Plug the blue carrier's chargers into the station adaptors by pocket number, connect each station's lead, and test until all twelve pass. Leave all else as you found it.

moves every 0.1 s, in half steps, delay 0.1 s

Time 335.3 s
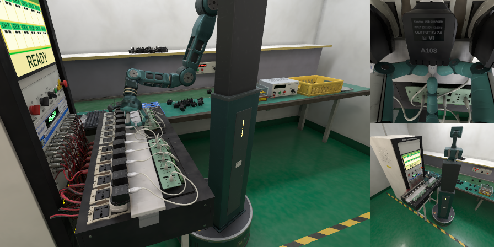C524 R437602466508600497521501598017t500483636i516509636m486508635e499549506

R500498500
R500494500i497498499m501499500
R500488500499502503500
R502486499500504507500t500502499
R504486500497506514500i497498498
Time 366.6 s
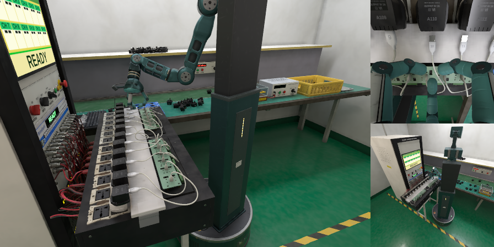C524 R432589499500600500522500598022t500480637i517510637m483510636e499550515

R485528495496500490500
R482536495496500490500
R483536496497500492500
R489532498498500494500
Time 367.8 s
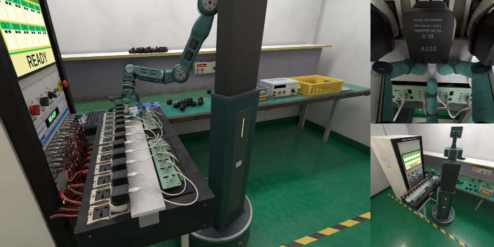C524 R428602497508600497522501598022t500480637i517510637m483510636e493547515

Ri499499499m501500499
Rt500503499i496498498m504498498
hold
hold
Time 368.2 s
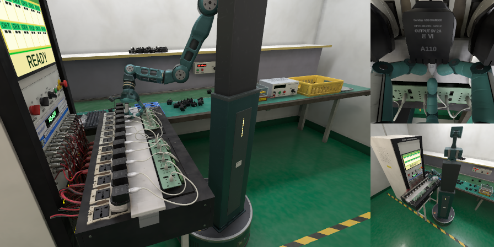C524 R428602497508600497522501598018t500482636i515509636m485508635e493547515

hold
Rt500502499
hold
Ri497498499
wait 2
R500498500t500504498i495497497m503498499
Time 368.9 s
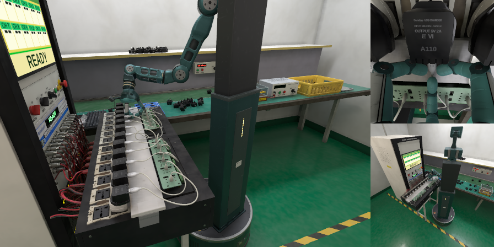C524 R428602497508600497522501598017t500482636i515508636m487508635e493547515

R500494500t500505497i493496496m505497498
R500490500499502503500t500506497
R502486499498504508500t500505497i494497496m502499499
R503486498497506514500t500503498i497498498m498501501
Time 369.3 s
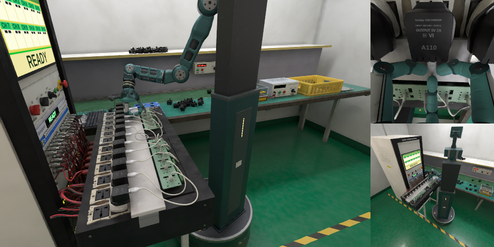C524 R428601497507600497523501597014t500482637i515508636m491505633e494548515

R503486498496508519500t500503499m497502502
R504488500497510521500
R504488500495510522500
R502488499497510521500
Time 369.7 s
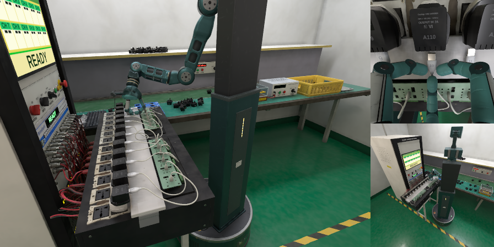C524 R428598497493600495528507596015t500482637i515508636m488507635e504552516

R501490497497508518500i498499499m499501501
R498494497498504511500t500502499
R496498498499502506500m498501501
Rt500501499
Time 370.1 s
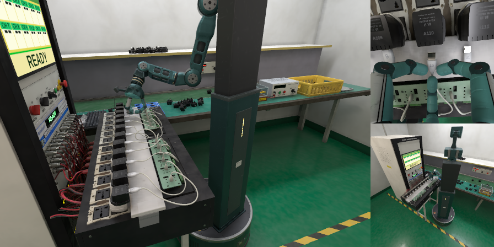C524 R427596496482598493531513594016t500483637i515509637m487507635e509553515

Ri499499499
hold
Ri498499499
R500500500498500501500t500502498i497498498m501499499
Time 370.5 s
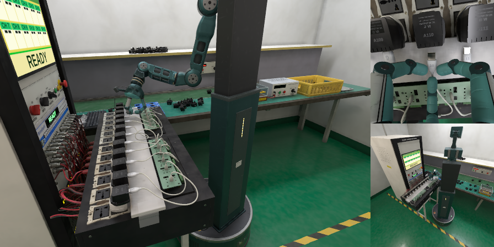C524 R427596496481598493532513594017t500482637i515509637m486508636e509553515

R497500499497502502500
R496500500t500503498i496498498m502499499
R494498499498502501500
R494498499498502501500
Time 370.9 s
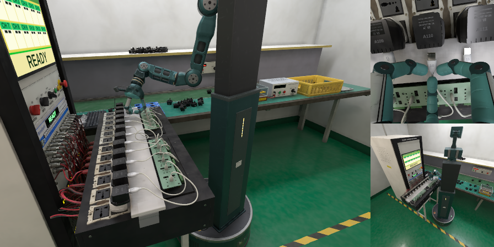C524 R427596496480598492532514593016t500483636i515509637m488507635e509553516

R496500498
R496500498
hold
hold
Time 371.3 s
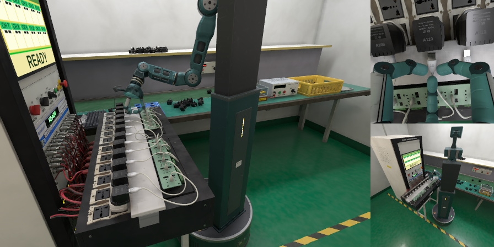C524 R426596496480598491533515593016t500483636i515509637m488507635e508553515

hold
R498500501
R497500499
R496500498
R496502498499500498500
R498502497
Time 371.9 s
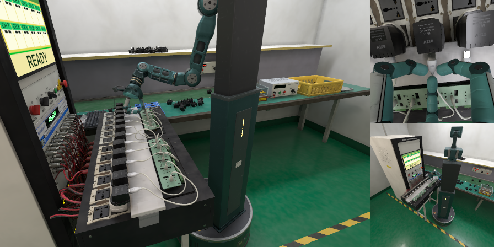C524 R425596496480598491533515593016t500483636i515509637m488507635e507553515

R498502497
R499502498501498497500
R499500498501498494500
R497498499502496492500
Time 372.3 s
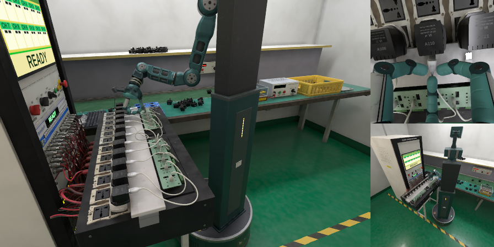C524 R425596495482598491533515593016t500483636i515509637m488507635e506552515

R498496501502494489500t500502499i496498497
R497496502503494486500
R497496502505494485500
R497494502505494485500m499500500
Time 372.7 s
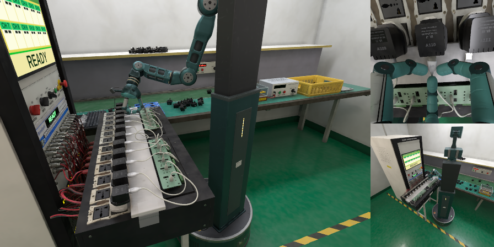C524 R425596495491599492530510595016t500482637i515509637m488507635e500550515

R497494502503494486500t500502499
R497494502504494488500
R497494502504494488500
R496496500503494486500
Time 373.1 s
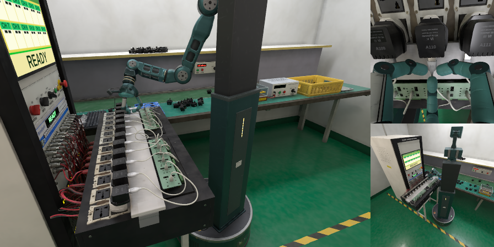C524 R425595496501600496527504596016t500482637i515508636m488507635e493548515

R496496500501494487500
R496494500502496492500
R496494500502500496500
R497496499501500497500
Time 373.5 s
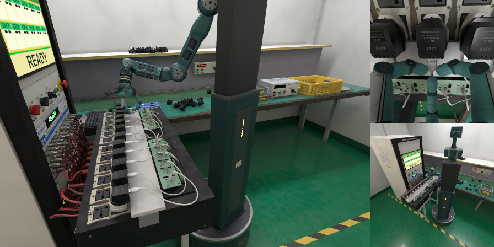C524 R424594496509600497523501597016t500482637i515508636m488507635e488546515

hold
R500500500500500500500
hold
Rt500504498i495498498m501499500
R497500499t500505497i494497496m503498498
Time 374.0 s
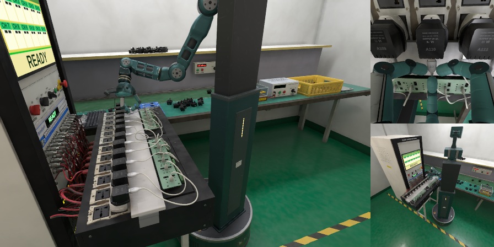C524 R424593496509600497524500597016t500482637i514508636m488507635e488545515

R496498498i493497496
R492498498
R491498496t500506496i493496495m502499499
Rt500507496i492496495m502499499
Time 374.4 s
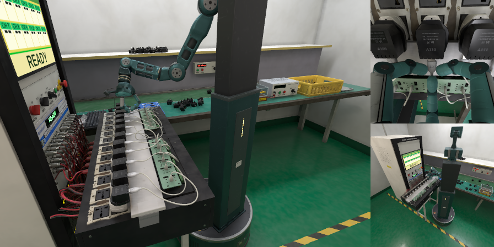C524 R424593496510599497524500597014t500482637i514508636m490506633e487545515

R494498499t500507495i491495494m503498498
Rt500508495i490495494
Ri490495493
hold
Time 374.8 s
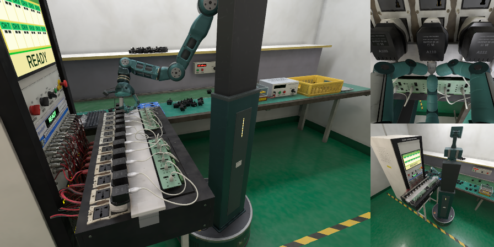C524 R423593496510600497524500597012t500482638i514508636m493504631e487545515

Rt500504497i495497497
R500500500t500500499i499500500m499500500
R506502501503500498500t500499500i501500500
R511506502506498491500t500498500i502501500m498501501
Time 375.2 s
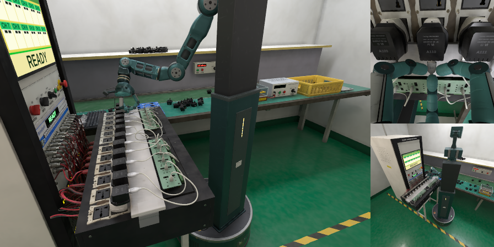C524 R423593496509600498524500597012t500482638i514508636m493504631e487545515

R515510505510496486500t500497500i503502500m497502501
R515510505512496485500m494503501
R512510504510498489500t500499499m493504503
hold
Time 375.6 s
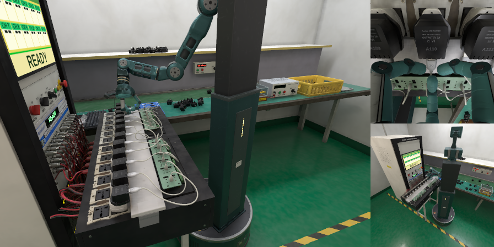C524 R426595497518598505521491597019t500479638i517510636m489506632e485544513

Rt500501499m496503503
Rm497502502
Rm498501502
R499500498t500506500i496498500m503498501
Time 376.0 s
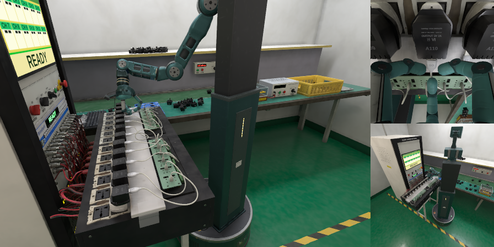C524 R427596497519598506521490597022t500480636i517510636m484509635e485543513

R500502496501500497500
Ri496498500
Rt500504500i496497500m504498500
Rt500502498i495497497m504498497
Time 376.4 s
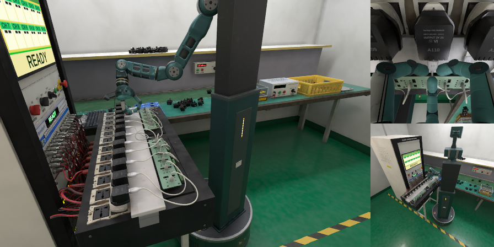C524 R427596496521598506521489597014t500485636i514508637m487508636e484543513

Rt500509494i488493491m512493491
R500498500t500512491i484491486m516491487
R498496501t500511493i486492489m512493491
R496494500t500509495i488493492m506497497
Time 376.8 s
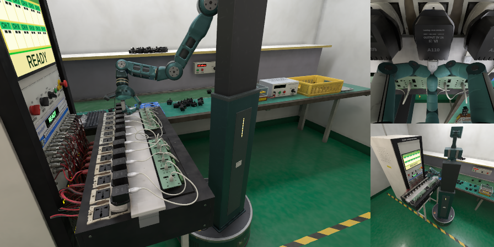C524 R427596497521598506521489597002t500488634i510506634m496502630e484543513

R493492500t500508496i489494493
R490494499m505497498
R486496497t500507496i491495494m503498499
R483496496t500505497i493496496m501499500
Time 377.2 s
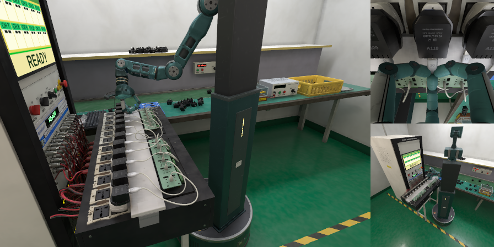C524 R426595497521598506521489597003t500488636i510506636m496503632e483542513

R483496496t500504498i494497497m500500501
R481496496499500503500i495497497m499501501
R481496496t500503498i496498497m498501501
R480496494i496498498m498501502
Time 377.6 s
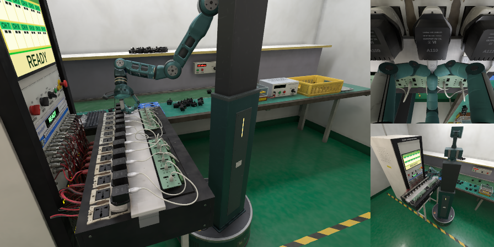C524 R425594496521598506520489597004t500488637i511506637m495503633e481541513

R478498495t500503499i497498498m498501502
R483498496
R490500499t500502499i497498498m498501502
R497500499
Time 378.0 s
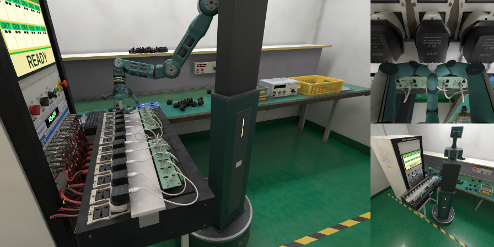C524 R424594496521598506520489597005t500487638i512507638m494504634e481541513

R503502501
R504504502m498501502
R503502501
hold
